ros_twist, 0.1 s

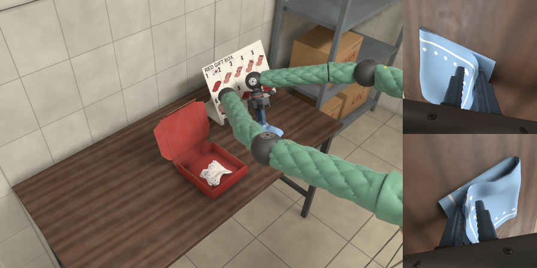R 906 -149 29, -51 23 -83, -85 4 53, 18. L 909 -51 25, -53 -18 -83, 85 -4 -53, 18. Base. Camera 147 1037 1214, 52 -52 -68, -71 -70 0

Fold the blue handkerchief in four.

right_twist: {linear: {x: 0.004, y: -0.003, z: 0.005}, angular: {x: 0.00, y: 0.00, z: 0.00}}
right_gripper: {position: 0.018}
left_twist: {linear: {x: 0.002, y: 0.007, z: 0.013}, angular: {x: 0.00, y: 0.00, z: 0.00}}
left_gripper: {position: 0.018}
cmd_vel: {linear: {x: 0.000, y: 0.000}, angular: {z: 0.00}}
